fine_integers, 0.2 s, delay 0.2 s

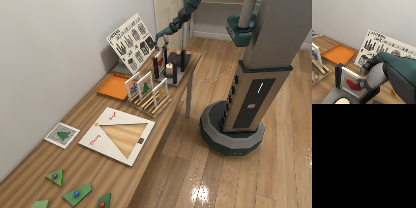R 8 616 993, -35 19 -92, 42 91 3, 23, tips 15 28 124, 21 65 125, 4 66 125. Base. Camera -969 574 1567, 67 8 -74, 2 -100 -9
822,61621,99286,-5886,-26817,-1602,2268,1526,2783,12387,2087,6539,12506,363,6564,12503,0,0,0

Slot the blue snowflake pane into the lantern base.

905,65710,102562,-6644,-25964,-2007,2292,1517,2708,12417,2091,6545,12505,366,6572,12500,3,0,2
